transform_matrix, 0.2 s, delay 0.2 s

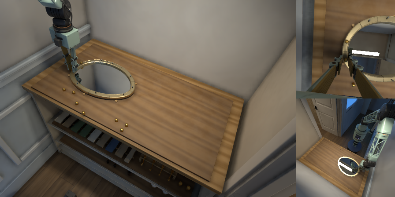R 796 295 62, 0 0 -100, -2 -100 0, 24. Base. Camera 168 -455 817, 63 25 -73, 47 -88 10
matrix: 1.000 -0.024 0.002 0.796 -0.024 -1.000 -0.001 0.295 0.002 0.001 -1.000 0.062; gripper: 0.024
base: 0.000 0.000 0.000

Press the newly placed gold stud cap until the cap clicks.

matrix: 1.000 -0.024 0.002 0.796 -0.024 -1.000 -0.001 0.295 0.002 0.001 -1.000 0.074
